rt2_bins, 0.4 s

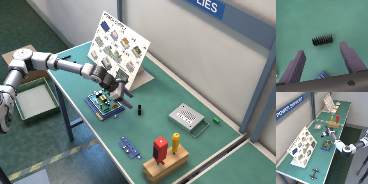R 821 -8 79, 56 -32 -77, -50 -86 0, 64. Base. Camera 374 -879 1094, 35 62 -70, 87 -49 0

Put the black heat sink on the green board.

0 130 127 125 128 129 130 107 128 128 128
